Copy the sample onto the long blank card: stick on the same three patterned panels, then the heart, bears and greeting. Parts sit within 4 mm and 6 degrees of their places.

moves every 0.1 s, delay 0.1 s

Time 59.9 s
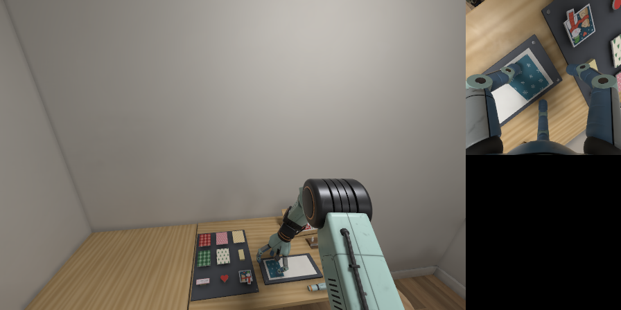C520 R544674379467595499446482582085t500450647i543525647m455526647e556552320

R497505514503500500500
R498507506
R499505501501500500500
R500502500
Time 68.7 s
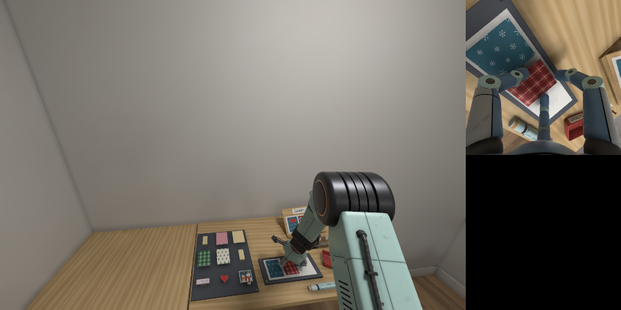C520 R567677381497594534584484551051t500464647i526515645m471520647e558545313

R500502500
hold
hold
Rt500503499i501500500m503495498
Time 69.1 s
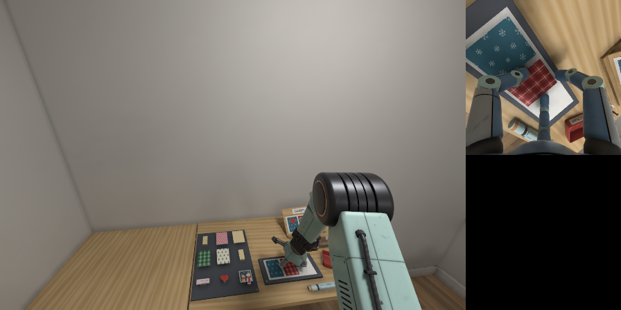C520 R567678381497594534584484551051t500465646i526515645m471520647e558545314

Rt500500499i504502501m500497499
Rt500497500i507504501m496500500
Rt500495500i508504501m495500500
Rt500495501m494501500
Rt500496501
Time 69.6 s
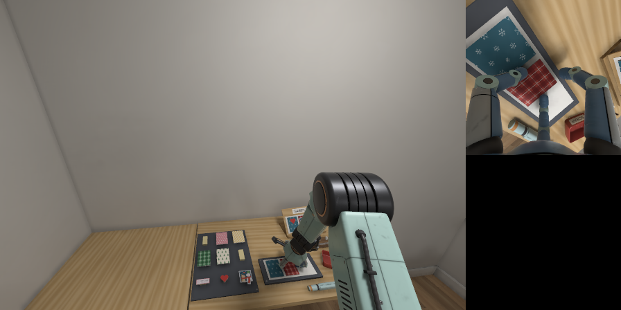C520 R568678381497594534584484551060t500461646i533519646m468520646e558545314

R501498500m495501500
R502495500500500499500
R506492502500499497500t500501500m499500501
R512492503500498495500m501500500
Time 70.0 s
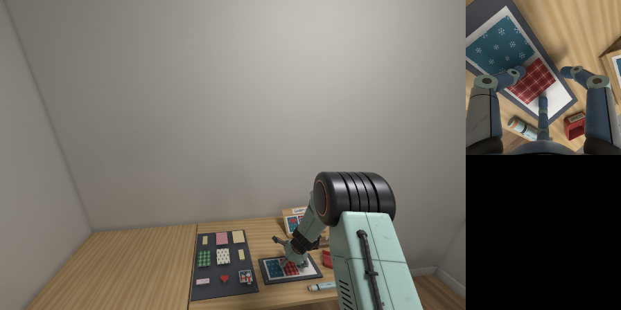C520 R568676381498594534584483551066t500459647i535520646m464520646e558545313

R516496503499497495500
R516501503499497495500
R511505502499498496500m501500500
R505507501
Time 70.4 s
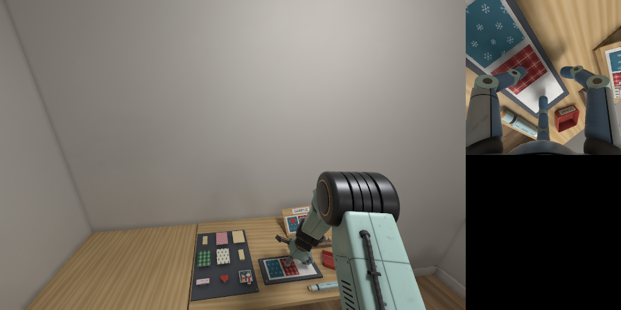C520 R574675383504594533580477555065t500460647i535520646m465520646e559544313

R501506500
hold
Rt500499500
hold
hold
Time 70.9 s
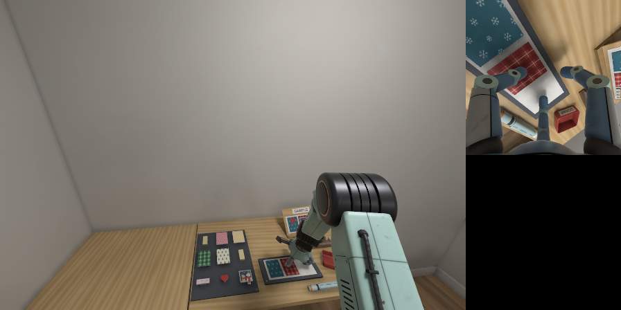C520 R575676383504594533580477555064t500461646i535520646m465520646e560545314

R497497500t500495500i503502500m497501500
R491491501t500494500
R476484503501500500500t500496500
R461481505t500500501
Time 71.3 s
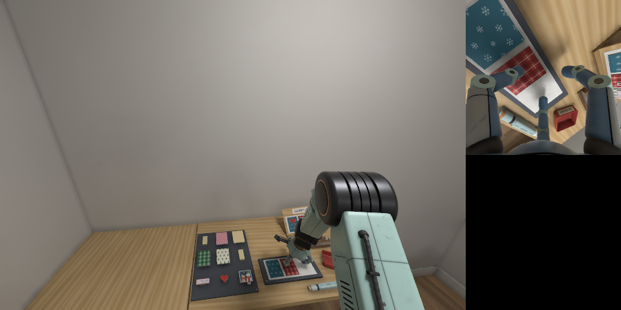C520 R572674383504594533580477555070t500456646i537521646m463521646e558544313

R452484506500500501500
R449489507500500502500t500501500
R447492507
R445494507500500502500
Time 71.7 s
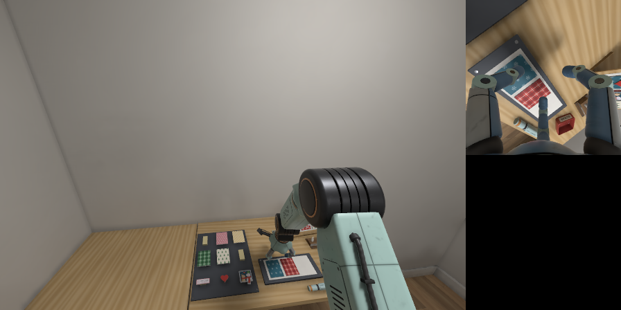C520 R551667386503594534580478555070t500457647i537521646m463521646e549541309

R445497507500500502500
R446500507500500502500
R446502507500500502500
R446503507500500502500
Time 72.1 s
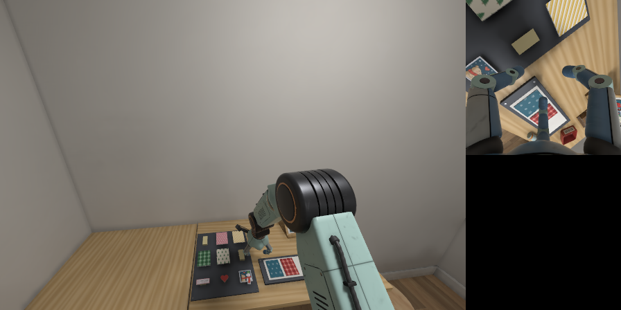C520 R527666389501594533581480555070t500457646i537521646m463521646e538542310

R447505507500500502500
R447508507500500502500
R449511507501500503500
R455514506
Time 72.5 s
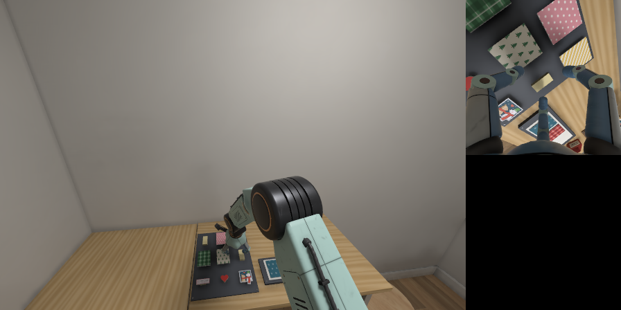C520 R504669392499594533582481555070t500457646i537521646m463521646e528548312

R468514504
R483512502500499501500
R494507501
hold
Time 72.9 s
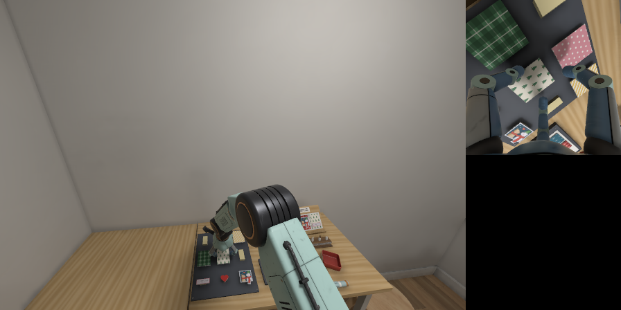C520 R492675393498594533581483555070t500457646i537521646m463521646e520555315

hold
hold
R500504499
R501507499501500501500
hold
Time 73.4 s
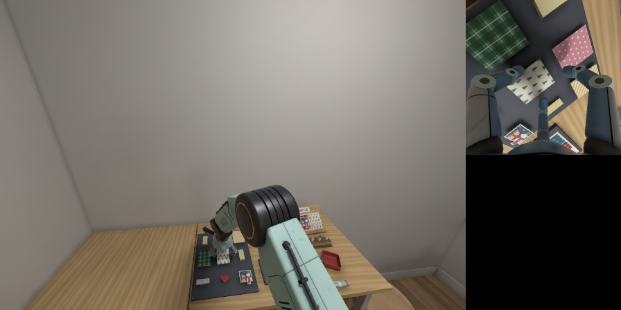C520 R492676393497594534581483555070t500457646i537521646m463521646e520555316

hold
hold
R500501500t500512500i490494500m510495500
hold
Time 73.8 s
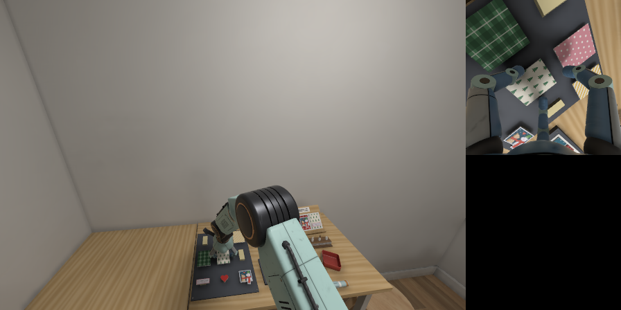C520 R492677393496594534582483555070t500457646i537521646m463521646e520556316

Rt500511500i490495500m510495500
Rt500502499i498499499m503498499
Rt500503498i499500499m504497498
hold
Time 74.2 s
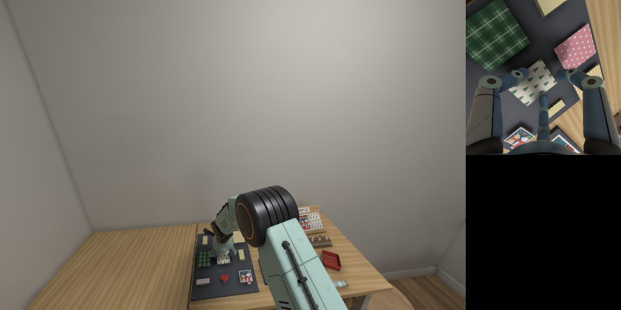C520 R492677393496594534582483555053t500464647i528516646m469519647e520556316

Rt500503499m503497499
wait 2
R503494500
R509489499
R521484497
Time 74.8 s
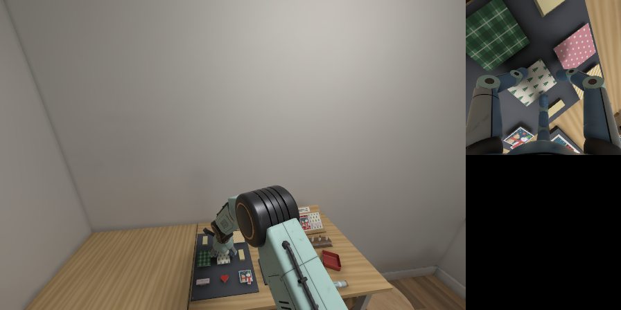C520 R492676393496594534582483555053t500464646i527516645m470519646e521555315

R534482496
R545484495
R551487494
R553491494
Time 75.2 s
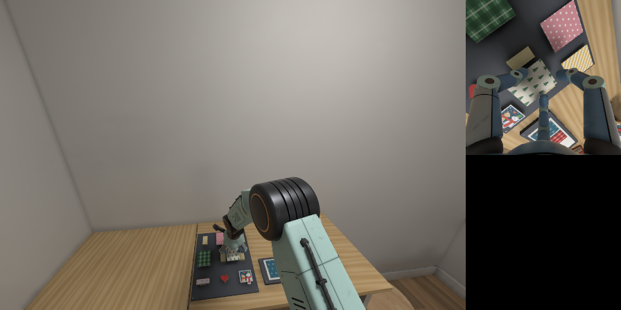C520 R506669392496594535582483555053t500464646i527516645m470519646e528548312

R555494494
R554497494
R554498494
R555500494
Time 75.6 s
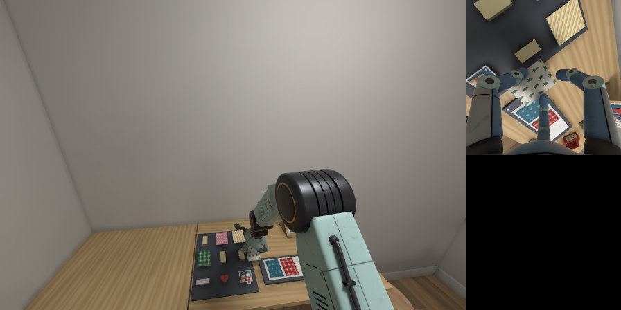C520 R530666389496594535582483555053t500464646i527516645m470519646e540542310

R556501494
R555503493
R555505493
R555508493
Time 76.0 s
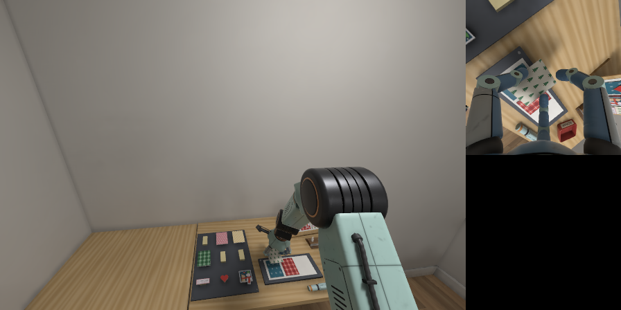C520 R554666387496594535582484555053t500464646i527516645m470519646e551540309

R552510494
R549513495
R541515495
R528513497
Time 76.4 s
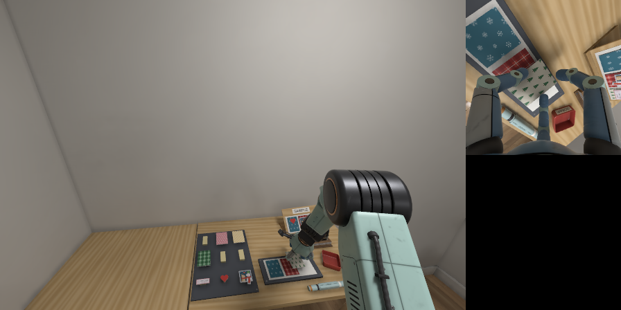C520 R576671384495594534582484555053t500464646i527516645m470519646e562543311

R515510498
R506506499
hold
hold
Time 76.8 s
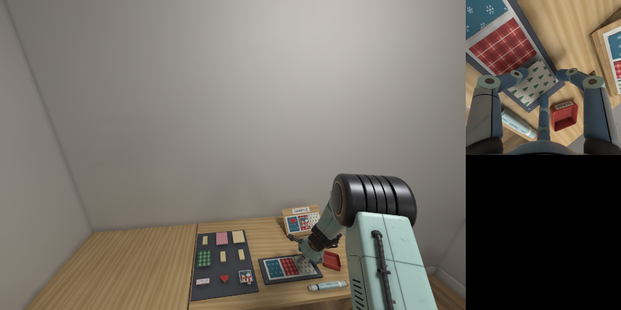C520 R585675383496594534582484555053t500464646i527516645m470519646e567546313

hold
R499504501
R498507501499501499500
R499507501
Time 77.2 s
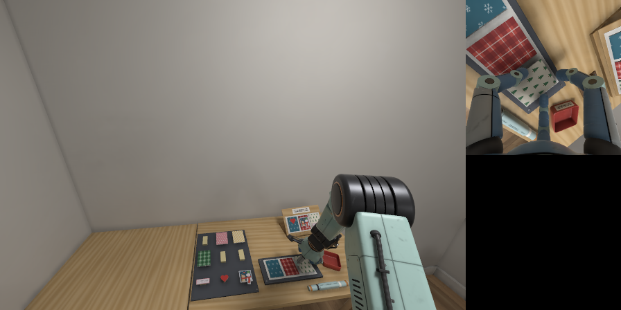C520 R585676383496594534582483555053t500464646i527516645m470519646e567547314

R500505501
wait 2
Ri501500500m502497499
Rt500499500i504502501m499499500
Rt500497500i506503501m497501500
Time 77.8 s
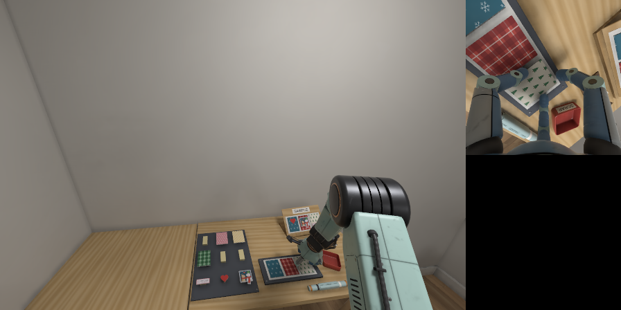C520 R584678384497594534582483554053t500464646i527516645m470519646e567548315

R500501500t500496500i506504501m496501500
Rt500496500m496501500
Rt500495501
R500498500
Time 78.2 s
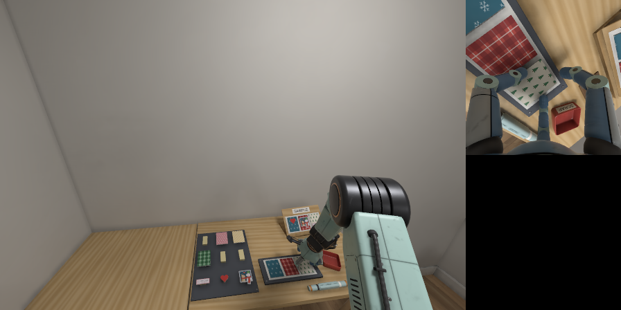C520 R584678384497594534582483554061t500462646i533520647m467520646e567548315

R502494500t500496501i501500500m498501501
R506492501500500498500t500499500
R513493503500500495500t500501500
R516496504499500494500
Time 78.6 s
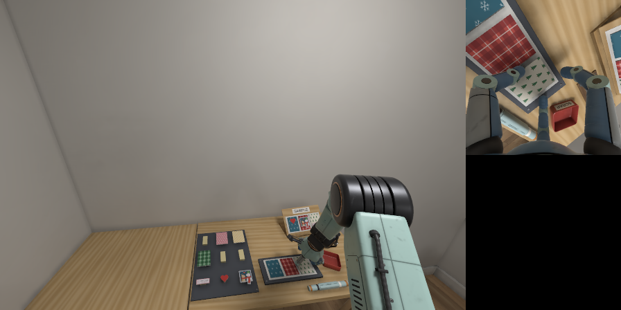C520 R586676384498594534582482555066t500458647i534520647m465520647e567547314

R515501503499500495500
R510505502500500496500t500501500
R505506501
R501505500
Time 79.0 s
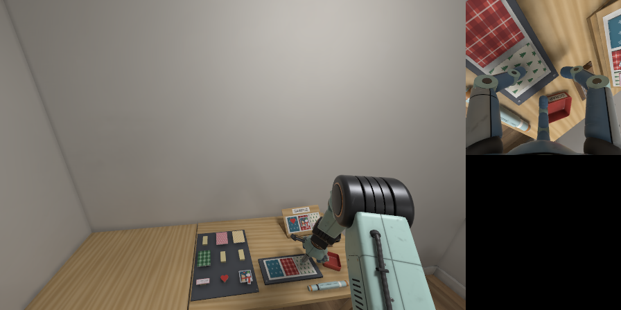C520 R592676385505594533580477555065t500459647i535520647m464521647e568548314

R500504500
hold
hold
R497495500498500500500t500499501
R493486499495500500500
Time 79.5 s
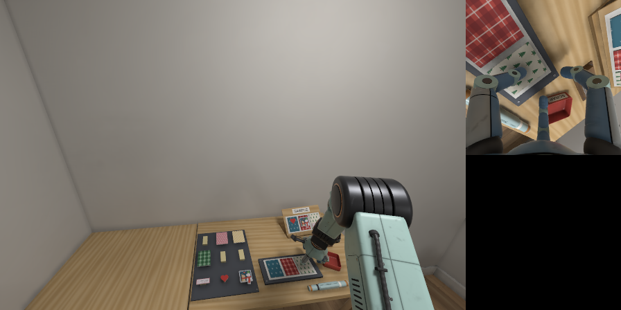C520 R592676385505594533580477555064t500461646i535520647m464521647e568548315

R485480498490499501500t500499500
R479482496487499501500m501499500
R485489498490500501500
R496497499496500500500
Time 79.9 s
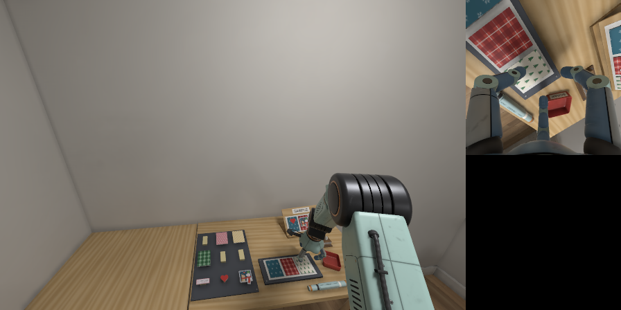C520 R586669384503598520580485558065t500459647i535520647m465521647e564545313

R500500500
Rt500501500
hold
Rt500494502i505503502m495503501
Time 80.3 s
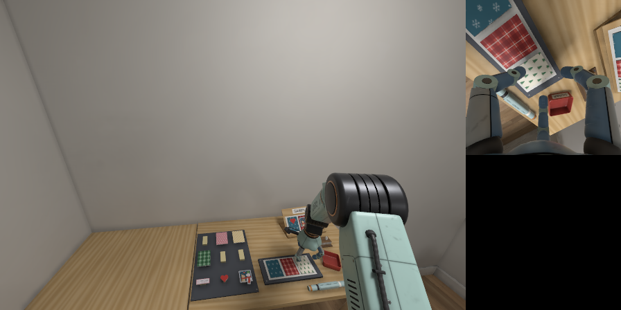C520 R585668384503599517580487559064t500460647i535520647m465520647e564546313

Rt500481503i517510503m483510503
Rt500468502i528516502m472516502
Rt500467498i529517498m471517498
Ri520512496m480512496
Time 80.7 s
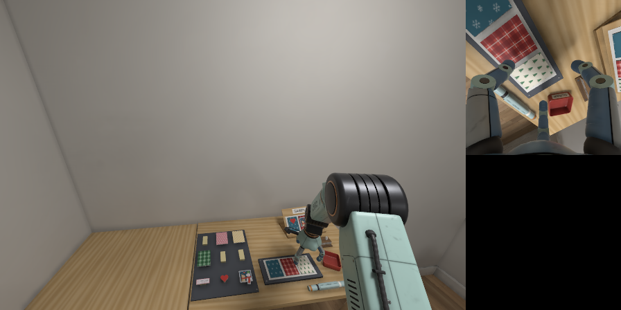C520 R585669384503599517580487559115t500434650i556533650m444532650e564546313

Rt500490497i510506497m490506497
Rt500496499
hold
Rt500500499
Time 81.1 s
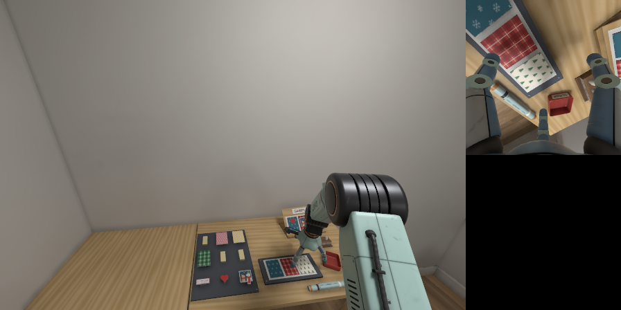C520 R585669384503599517580487559142t500418647i571541647m429541647e564546313

R498500499t500510500i492495500m508495500
R492499498t500513500i489494500m510494500
R482497496499500500500t500512500i490494500m509495500
R468497494498500501500t500508500i491495500m509495500
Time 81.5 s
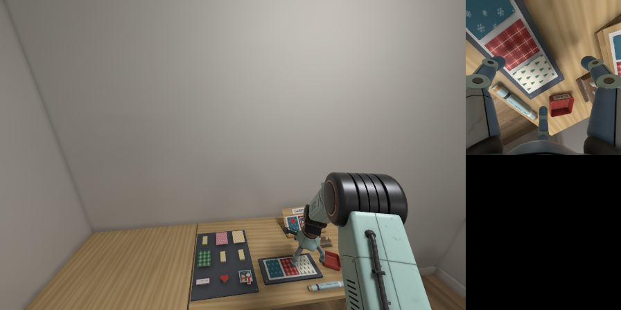C520 R582668383503599517580488559127t500429647i562536647m438536647e563545313

R456498492498500501500t500505500i490494500m509495500
R451499490497500500500t500504500i491494500m509495500
R450499489497499500500t500505500i491494500m509495500
R450500490497500501500t500507500i490494500m509495500
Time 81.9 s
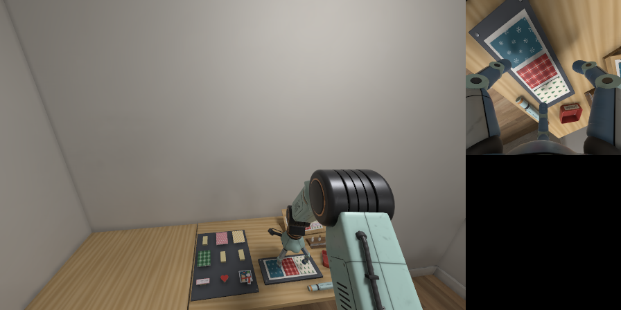C520 R563667379503599513580490559105t500436647i551529647m448530647e555542311

R450501490497500501500t500508500i490495500m509494500
R450502490497500501500t500508500i490495498m509494500
R450503490497500501500t500508500i490494493m510494496
R450503490497499501500t500508500i490494489m510494491
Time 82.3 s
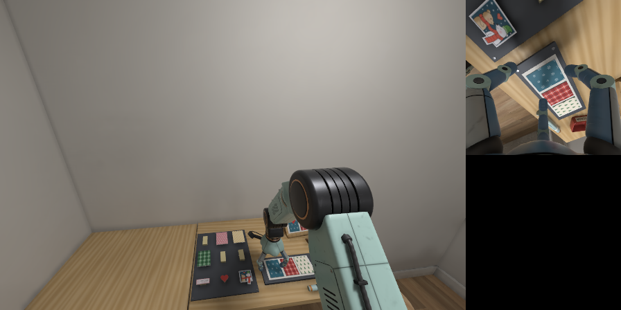C520 R541668374503600509580493560081t500446647i539522646m459523647e544541309

R450504490497499502500t500508500i489494489m511494487
R451506490497500502500t500511494i490494493m510495490
R450508490497500501500t500512490i492495496m510495494
R450510489497500501500t500512488i498499498m503498498
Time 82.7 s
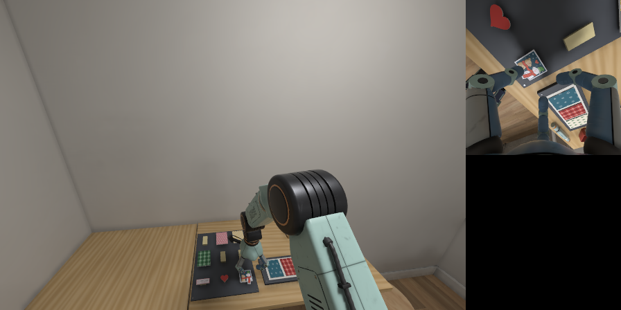C520 R519670369501600505580496560052t500459644i525514634m473515634e535543309

R452512490498500501500t500512491i497499499m504497499
R455516491498500501500t500509495i498499500
R463518493497500501500t500506498
R477516495t500497503i498499499m502499499
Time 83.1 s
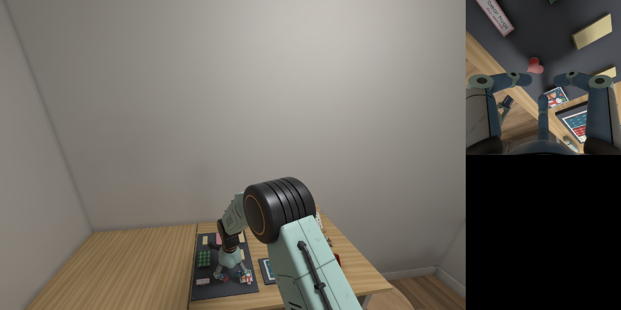C520 R499676365501600501580498560036t500473633i522513633m478512632e524548311

R489512498t500498501i493496496m508496496
Rt500501499i501500500m500500501
Rt500505498i502501501m498501501
hold
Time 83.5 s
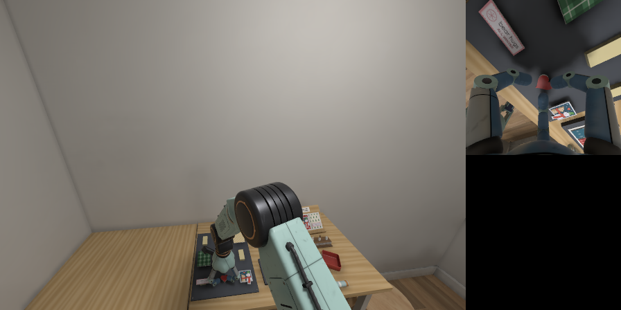C520 R495680364501600500580500560031t500473633i519511631m481511631e520552312

R500500500
hold
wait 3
R501503499499500501500
R502506499
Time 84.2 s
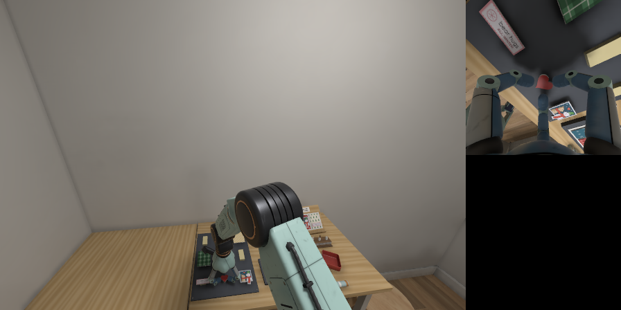C520 R495680364500600499580500560033t500476633i521512632m479512632e520552312

hold
R500501500
hold
hold
Rt500512500i490494500m510494500
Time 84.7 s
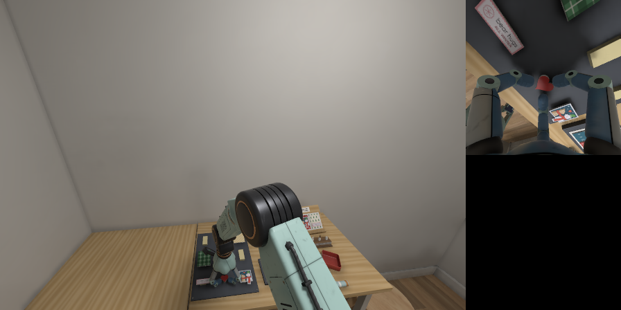C520 R495682364500600499580501560033t500476633i521512632m479512632e520553313

hold
Rt500505500i495497500m505497500
Rt500500498i497498497m501500498
Rt500500497m502499497
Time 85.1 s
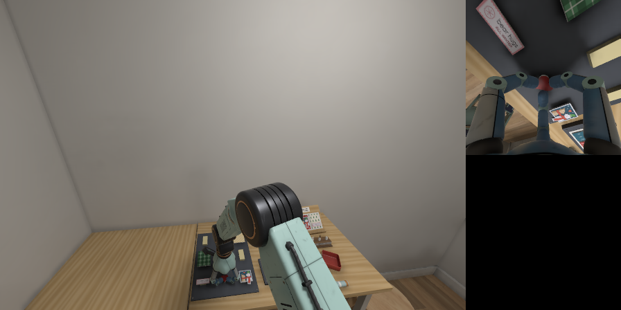C520 R495682364500600499580501560019t500483634i516509634m485508633e520552313

hold
R500500500m501500499
hold
Ri498499499
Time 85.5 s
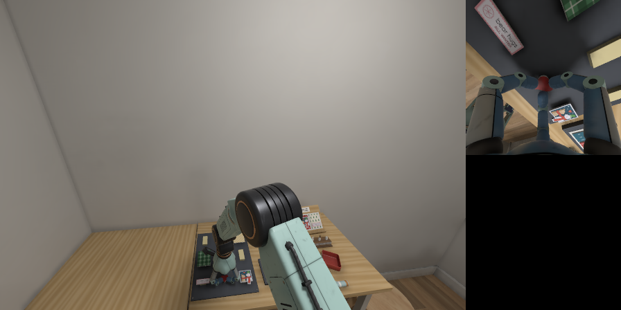C520 R495682364500600499580501560020t500482632i516509632m485508632e520553313

R501497501
R504492501m501500500
R513486503
R526482507
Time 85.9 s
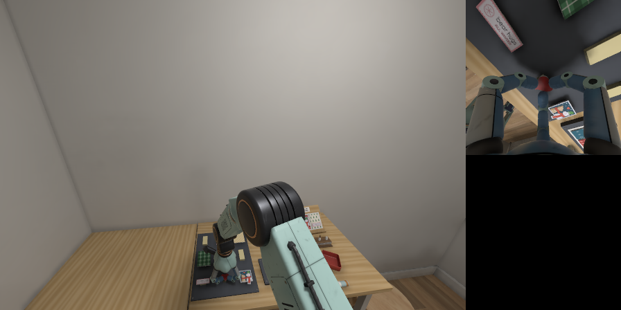C520 R497679364500600499580501561020t500482632i516509632m485508632e521552313

R539483511
R548487514
R551492516
R552497516i498499498
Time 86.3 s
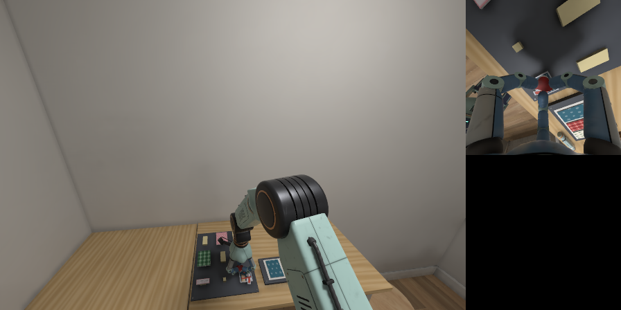C520 R514673369499600499580501560020t500482632i516509632m485508632e530547312

R553501516t500501500i497498498m502499499
R554504516
R549508514501499499500
R544512513
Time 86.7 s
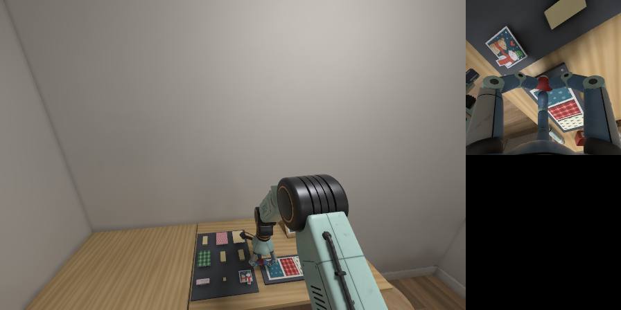C520 R537674376499600499580502561020t500482632i516509632m485508632e541548316

R533513510
R519512506
R509509502
R503504500
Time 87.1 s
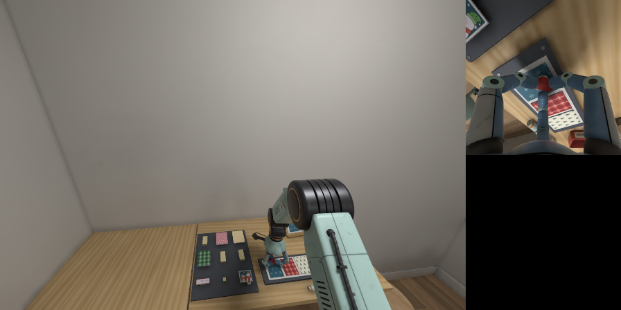C520 R549679380499600499579501561020t500482632i516509632m485508632e548552320

hold
hold
R500504500500502499500
R500507499
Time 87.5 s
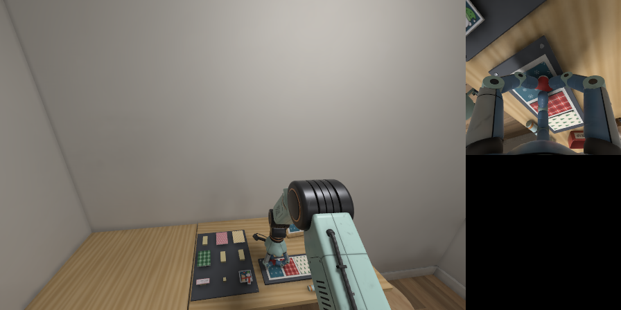C520 R550680380500600500579500561020t500482632i516509632m485508632e548553321

R499507499500502500500
R500505500
R500503500500500500500
hold
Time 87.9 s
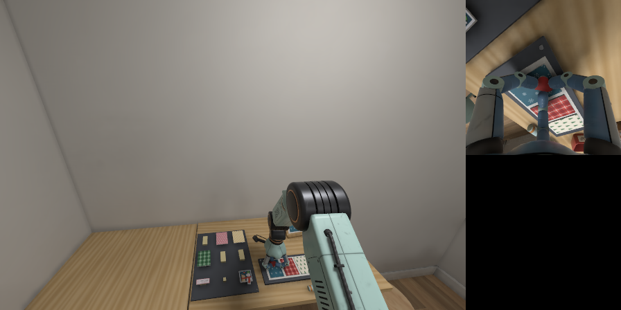C520 R550682380500600499581500559020t500482632i516509632m485508632e548554322

Rt500502499
Ri497498499m502499499
Ri498498499
Rt500501500i499499500m501500500
Rt500499500i501501500m499501500
Rt500496500i503502500m497502500
Ri504502500m496502500
Ri502501500
Rt500498500
Rt500498501
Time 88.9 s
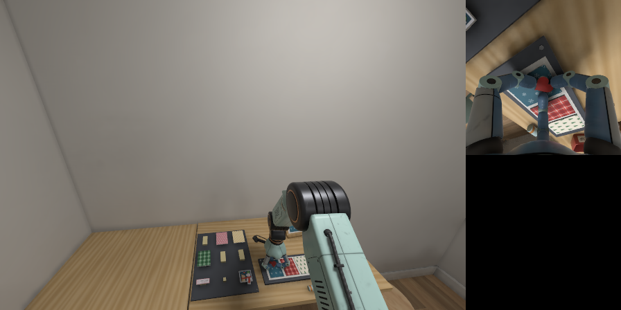C520 R550683380500600499581500559027t500478632i519511632m481510632e548555322

R500499500t500498501
R501496500
R502493501500500499500
R504493503502500497500i501501500m499501500
R507495504504501495500i501501501
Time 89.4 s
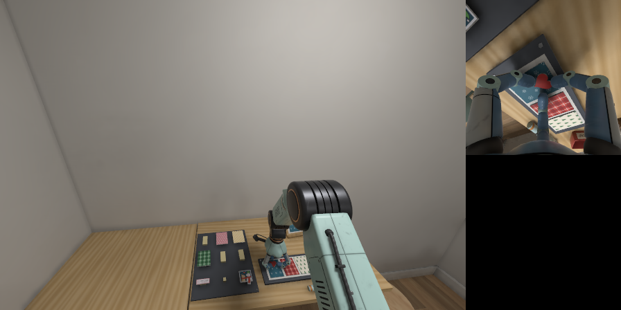C520 R550680380501600500581499559028t500477633i519511632m481510632e548554321

R507499504504501495500m499501501
R506503504503500495500
R504506502
R501507500
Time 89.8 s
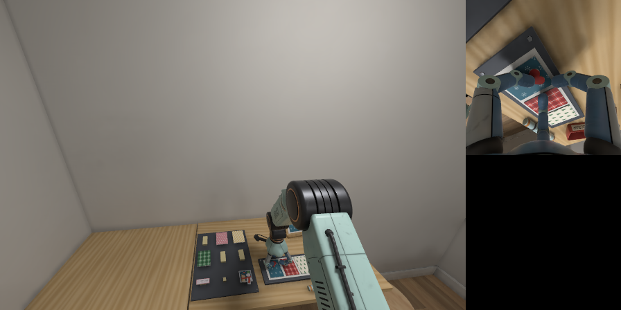C520 R553681382508600505581490558030t500477633i520511633m480511633e547553320

R500505500
Rt500500501
hold
Rt500499502
R500501500501500500500t500499503
R498494499503500501500
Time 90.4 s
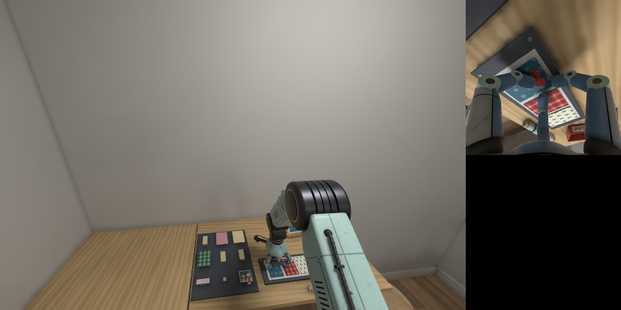C520 R553682382508600505581491559030t500478631i520511633m480511633e547554321

R494485498504500501500
R486475495505500502500
R480473491505500502500t500500499
R485482493
